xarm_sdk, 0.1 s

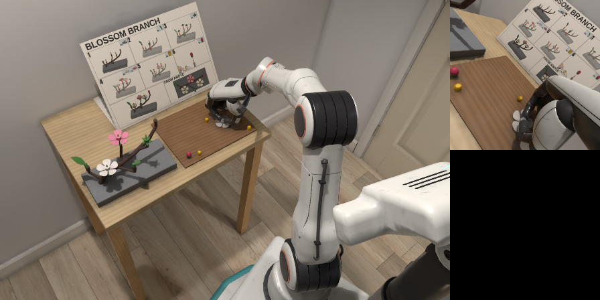R 548 -333 14, 0 0 -100, 100 3 0, 0, tips 24 49 155, 26 78 157, 9 62 96, -14 57 86, -30 57 78. Base. Camera 44 412 997, 34 -52 -79, -80 -59 4
arm.set_servo_cartesian([548.2, -333.4, 14.1, -179.7, 0.0, 91.6])
arm.set_gripper_position(0)
arm.move_thumb(24.4, 49.5, 155.0)
arm.move_index(25.9, 78.2, 157.4)
arm.move_middle(9.3, 61.7, 96.3)
arm.move_ring(-14.0, 57.4, 86.4)
arm.move_little(-30.3, 57.2, 77.7)
base.move(0.0, 0.0, 0.0)

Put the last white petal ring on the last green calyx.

arm.set_servo_cartesian([550.8, -326.7, 33.3, -179.7, 0.0, 92.1])
arm.set_gripper_position(3)
arm.move_thumb(24.4, 52.9, 153.4)
arm.move_index(26.1, 75.2, 155.7)
arm.move_middle(9.3, 62.6, 95.5)
arm.move_ring(-14.0, 58.5, 85.3)
arm.move_little(-30.0, 57.3, 77.3)
base.move(0.0, -0.1, 0.0)
